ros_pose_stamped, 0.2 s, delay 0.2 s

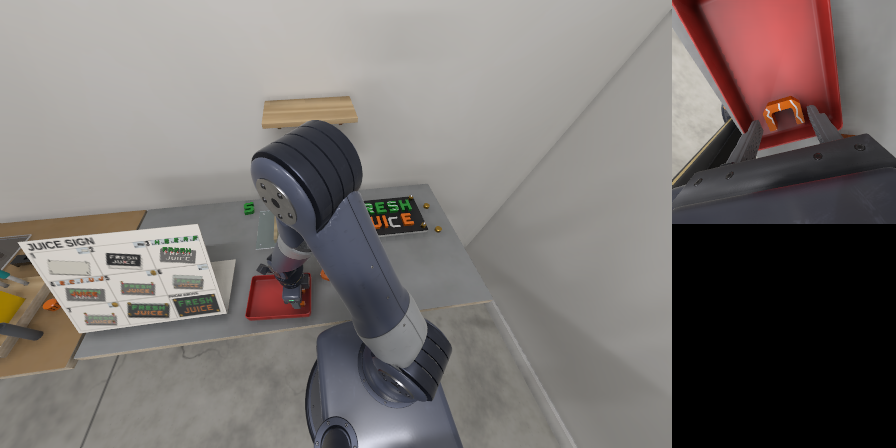R 294 229 44, 1 0 -100, 100 -8 1, 66. Base. Head -8 52. Camera 15 144 749, 61 -9 -79, -14 -99 0
pose: {position: {x: 0.2936, y: 0.2288, z: 0.0440}, orientation: {x: 0.735, y: 0.678, z: 0.004, w: 0.002}}
gripper: {position: 0.0663}
base: {forward: 0.0000, left: 0.0000, turn_left: 0.000}
head: {pan: -0.139, tilt: 0.909}

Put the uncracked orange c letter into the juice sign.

pose: {position: {x: 0.3310, y: 0.1769, z: 0.0780}, orientation: {x: 0.785, y: 0.619, z: 0.004, w: 0.002}}
gripper: {position: 0.0757}
head: {pan: -0.138, tilt: 0.909}
